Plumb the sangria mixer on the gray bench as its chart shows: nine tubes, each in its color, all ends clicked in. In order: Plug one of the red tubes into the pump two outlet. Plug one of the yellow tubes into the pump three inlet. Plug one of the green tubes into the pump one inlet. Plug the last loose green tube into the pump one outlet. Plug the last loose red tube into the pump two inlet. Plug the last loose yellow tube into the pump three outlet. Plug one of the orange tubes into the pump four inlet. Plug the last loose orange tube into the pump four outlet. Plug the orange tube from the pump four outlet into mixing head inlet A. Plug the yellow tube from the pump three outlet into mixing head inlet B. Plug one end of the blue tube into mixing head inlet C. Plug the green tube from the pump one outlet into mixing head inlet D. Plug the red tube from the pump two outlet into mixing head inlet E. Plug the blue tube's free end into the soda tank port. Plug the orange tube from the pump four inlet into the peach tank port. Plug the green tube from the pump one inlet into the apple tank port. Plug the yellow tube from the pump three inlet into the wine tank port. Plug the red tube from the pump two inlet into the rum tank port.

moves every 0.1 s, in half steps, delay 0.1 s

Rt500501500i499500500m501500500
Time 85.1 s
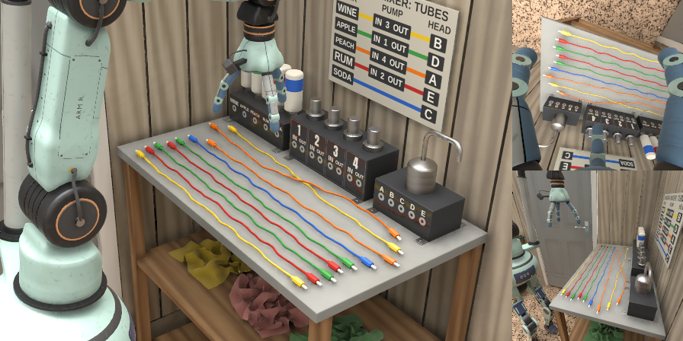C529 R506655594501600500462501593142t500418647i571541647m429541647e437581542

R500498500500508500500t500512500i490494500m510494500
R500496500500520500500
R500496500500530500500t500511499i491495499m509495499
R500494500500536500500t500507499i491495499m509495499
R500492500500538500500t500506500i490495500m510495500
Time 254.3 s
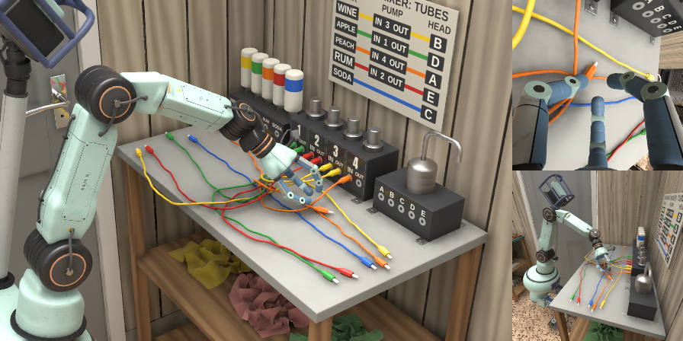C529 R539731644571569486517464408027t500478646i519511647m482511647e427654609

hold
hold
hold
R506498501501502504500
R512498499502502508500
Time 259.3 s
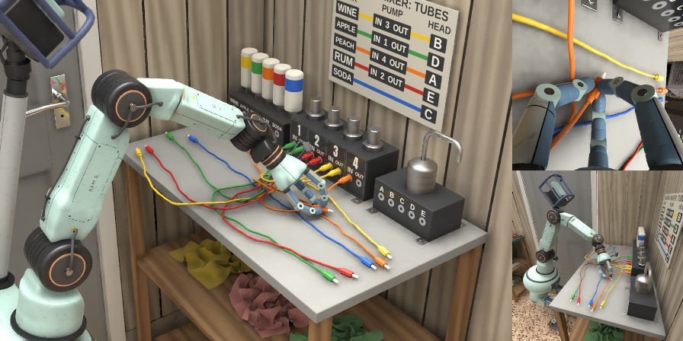C529 R545740643570569482511464407008t500487647i508504644m488509646e435658614

hold
hold
Rt500508496i496498497m509493495
Rt500501498i502501500m503496497
Rt500494500i508505502m496500500
Rt500492500i511506503m494501500
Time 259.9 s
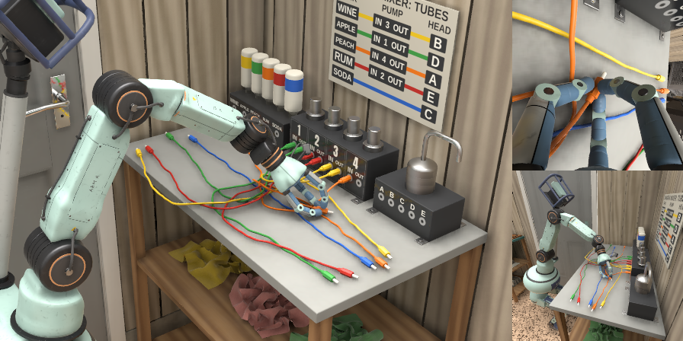C529 R545741643570568481511464407010t500486646i508504644m488509646e435658614

Rt500492501i510506503m493502501
Rt500494500i506503501
Rt500496500i502501500m498501500
hold
R500500500
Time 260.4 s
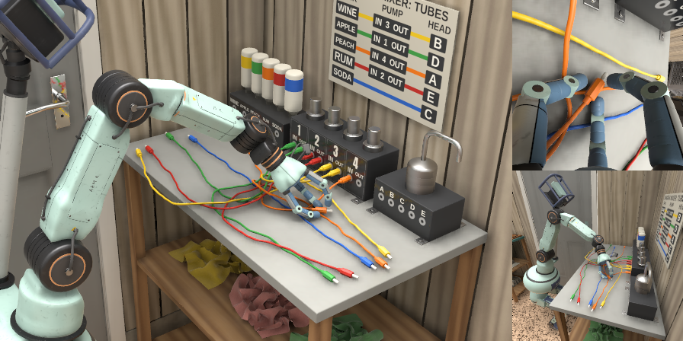C529 R545741643570569481511464407028t500477646i519510646m481511647e435658614

R500498500
R500492500t500500501
R500484500
R494480499500498500500t500501500
R484482502500492500500
R476484503500488500500t500502499
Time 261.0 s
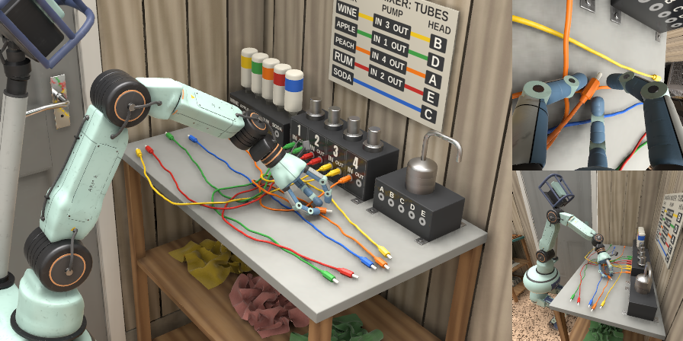C529 R545738643570569482511464408028t500477647i518510646m481511646e433657613

R474486502500486500500t500501500
R480490503500490500500t500501500
hold
R498500500
hold
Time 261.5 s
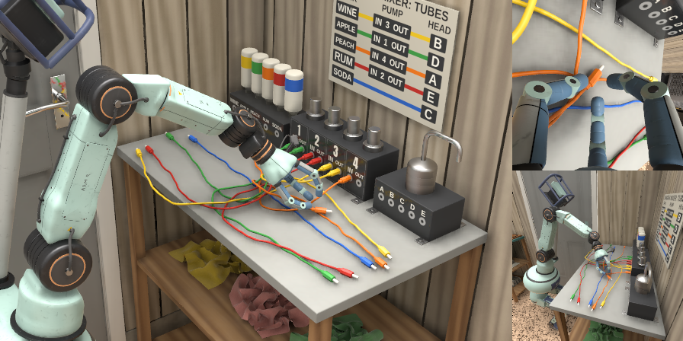C529 R539735644572568488520463409026t500479647i518510646m481511646e428654609

hold
R509500496500496500500
R517500494500492500500
R521506493500492500500
R519510494500494500500
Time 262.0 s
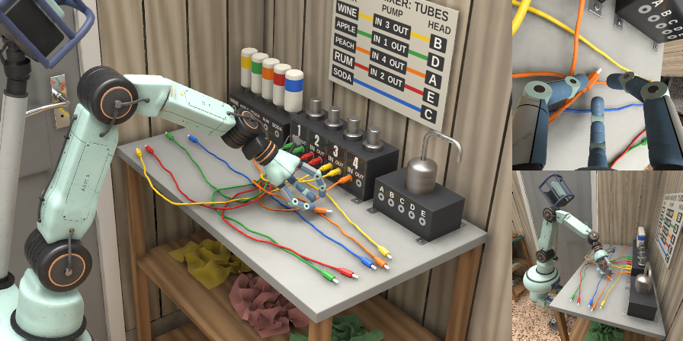C529 R542735643572568491523464410026t500479647i518510646m481511646e428654609

R514516497500496500500
R506518499
R502518500
R500516500
R500510500
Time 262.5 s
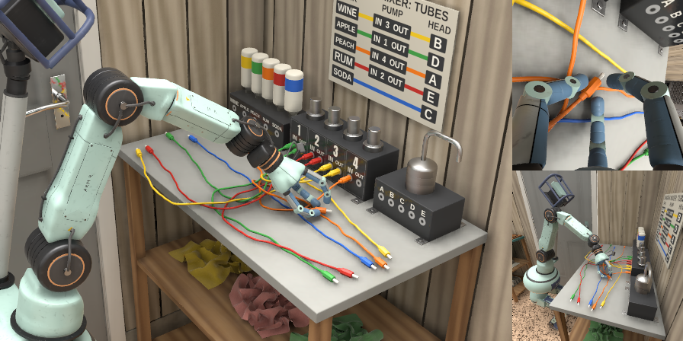C529 R544739643572569492525464410026t500479647i518510646m481511646e431655610

hold
hold
R500502500t500505500i495498500m505497500
Ri492496500m509495500
R500504500t500505500i496498500m504498500
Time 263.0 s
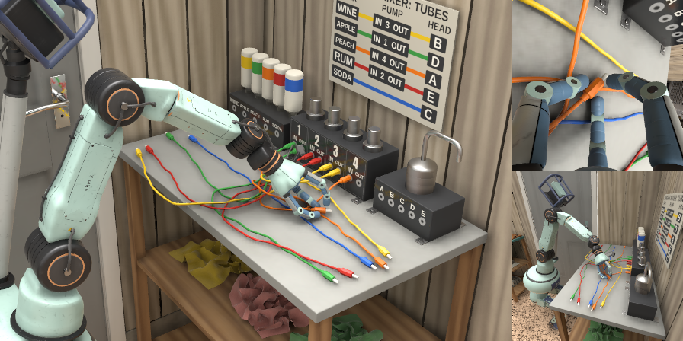C529 R544740643572569493525464410025t500480647i518510646m482510646e431656611

R500504500t500505500i496497500m504497500
R500504500t500503499i498499499m503498499
Rt500506498i493496497m507495497
R500504500t500509496i489494495m512492494
Rt500510496i490494495m512492494
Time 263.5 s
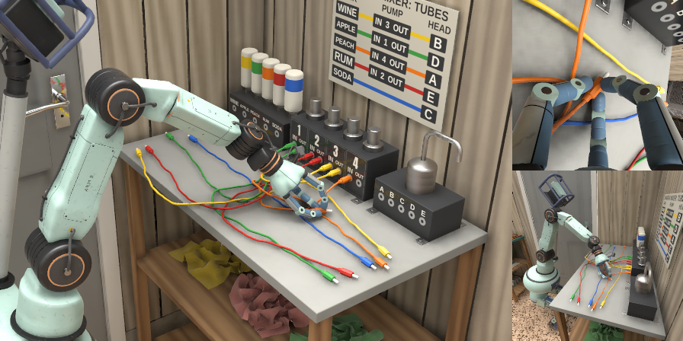C529 R544741643572569493525464410011t500485647i510506645m489508647e432656611

Rm510492494
R500498498
R500490498i492496496m509491494
R500480500t500508496i494497497m508492495
R500470500
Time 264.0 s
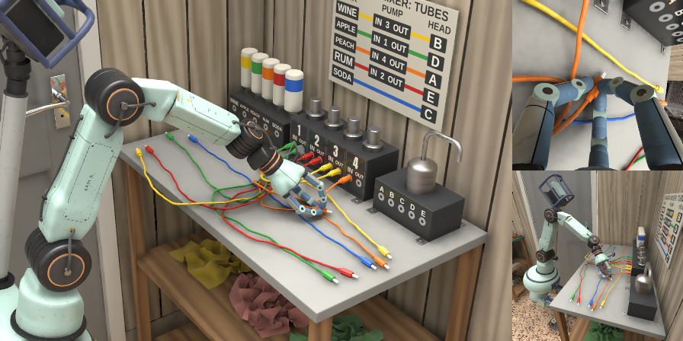C529 R544740642572569492525464410008t500485647i507504645m491509646e431656611

R498464500
R500468500
R500476502
R500488500
hold
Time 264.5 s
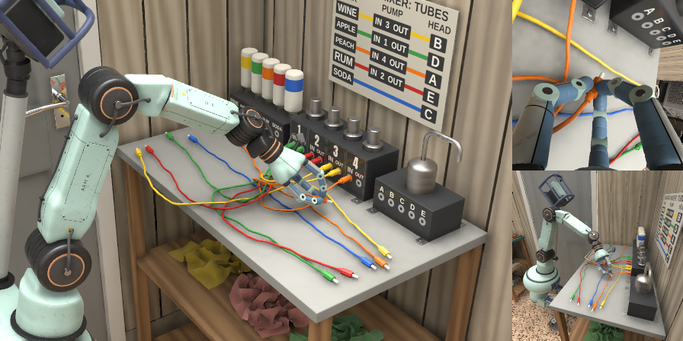C529 R544732643572568492525463410006t500485647i506503644m491509646e429654609

hold
hold
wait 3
R483502488
R463504474
R446508461
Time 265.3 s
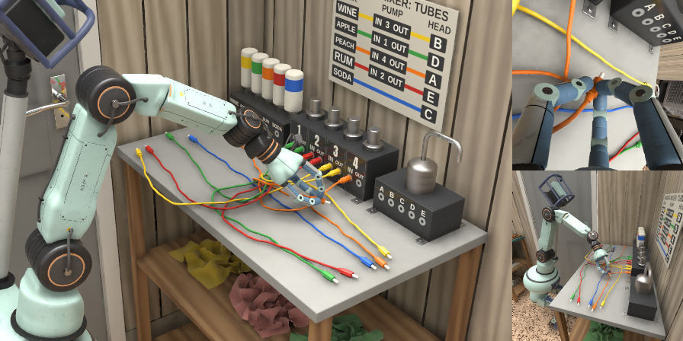C529 R542732641572568492525463410006t500485647i506503644m491509646e427653608

R436516455
R443526460500500500500
R455532467
R475530479t500509496i495497497m509491494
R488524491
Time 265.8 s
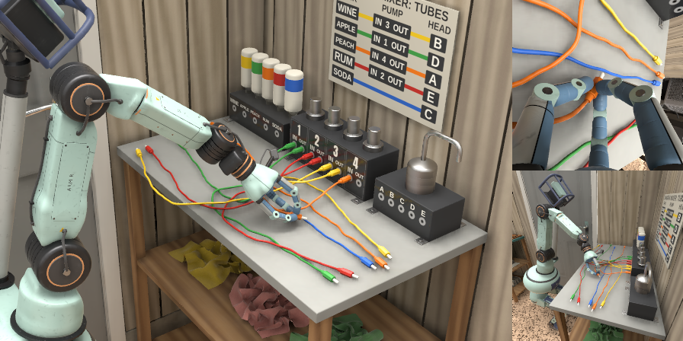C529 R527738631573568493525464410006t500485647i506503644m491509646e416649602

hold
hold
R500500500
hold
hold
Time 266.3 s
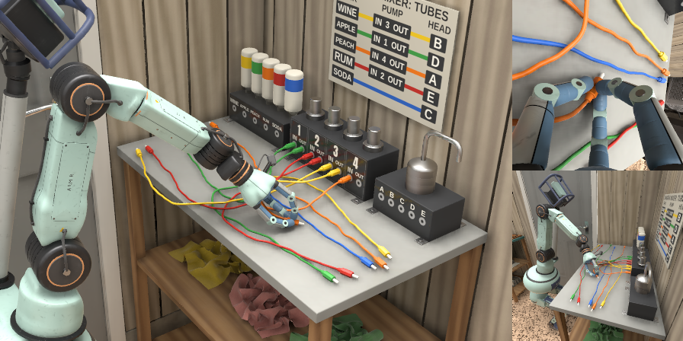C529 R526741630573568493525464410006t500485647i506503644m491509646e416649602

hold
hold
Rt500507497i496498498m507493496
Rt500502499i499499499m502498499
Rt500499500i501501500m499501500
